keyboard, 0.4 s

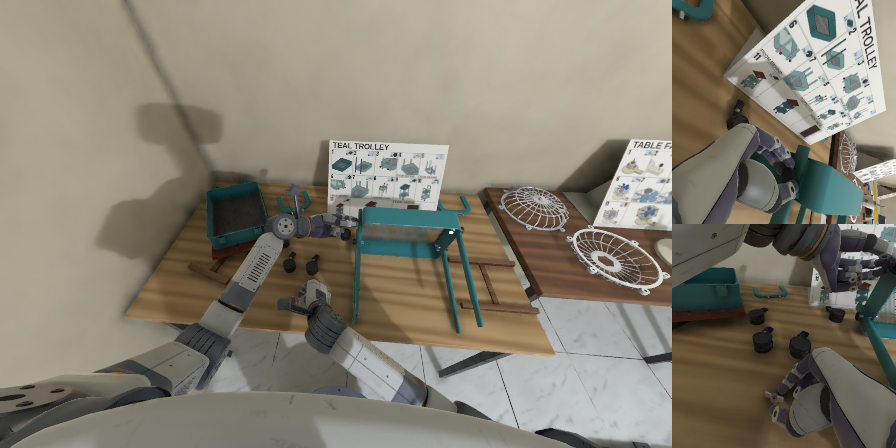R -110 664 274, -53 84 14, 25 -1 97, 7, tips 15 31 124, 15 62 126, 6 44 75, -10 40 66, -21 39 60. L 54 519 453, 100 3 -9, -5 -66 -75, 14, tips 15 -31 124, 24 -60 125, 6 -61 125, -10 -43 55, -22 -42 50. Base. Head 5 49. Camera 678, 0 76 65, 100 0 0

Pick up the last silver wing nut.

R> f1 x7 thumb -1 5 0 index 1 -6 0 L> x14 thumb 1 -1 0
